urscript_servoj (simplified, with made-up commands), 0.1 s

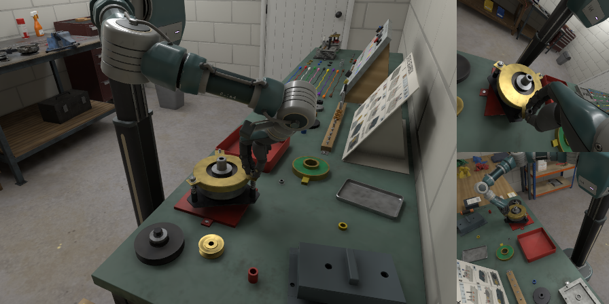R joints 79 46 -98 65 118 -97 -132, 506 -272 123, 0 1 -100, -85 52 0, 5, tips 15 36 125, 24 57 126, 7 54 126, -10 42 56, -22 42 51. Torso joints 823. Base. Camera 713 -849 534, -37 78 -51, 91 42 -2
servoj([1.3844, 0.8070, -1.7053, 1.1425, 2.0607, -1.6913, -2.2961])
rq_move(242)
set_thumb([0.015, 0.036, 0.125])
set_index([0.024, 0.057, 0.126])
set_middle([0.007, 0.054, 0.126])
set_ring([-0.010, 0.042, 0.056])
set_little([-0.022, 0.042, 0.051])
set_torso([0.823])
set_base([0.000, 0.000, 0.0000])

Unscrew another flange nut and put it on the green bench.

servoj([1.4234, 0.7214, -1.7744, 1.1541, 1.9001, -1.8203, -2.6416])
rq_move(255)
set_thumb([0.015, 0.039, 0.124])
set_index([0.023, 0.054, 0.125])
set_middle([0.007, 0.052, 0.125])
set_base([0.000, 0.000, -0.0001])
